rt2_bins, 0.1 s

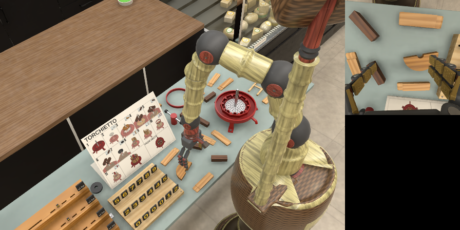R 391 143 73, -1 -2 -100, -20 98 -1, 123. Base. Camera -259 725 1415, 52 -39 -76, -65 -76 -5

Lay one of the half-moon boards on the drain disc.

0 125 140 126 128 127 135 16 128 128 128
